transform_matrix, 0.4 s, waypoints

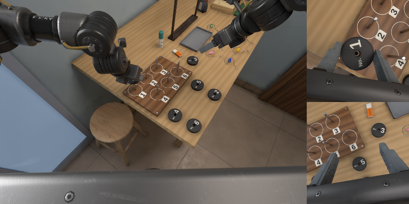R 597 -227 215, 43 36 -83, 64 -77 0, 78. L 536 73 115, 47 -17 -87, -34 -94 0, 59. Camera 118 -2 602, 51 -1 -86, -2 -100 0
right matrix: 0.635 0.642 0.429 0.597 0.533 -0.767 0.358 -0.227 0.559 0.001 -0.829 0.215; gripper: 0.078
left matrix: 0.815 -0.341 0.469 0.536 -0.295 -0.940 -0.173 0.073 0.499 0.003 -0.866 0.115; gripper: 0.059

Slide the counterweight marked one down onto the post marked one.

right matrix: 0.635 0.642 0.429 0.597 0.533 -0.766 0.359 -0.227 0.560 0.001 -0.829 0.215
left matrix: 0.814 -0.341 0.469 0.535 -0.294 -0.940 -0.173 0.073 0.500 0.003 -0.866 0.109; gripper: 0.048
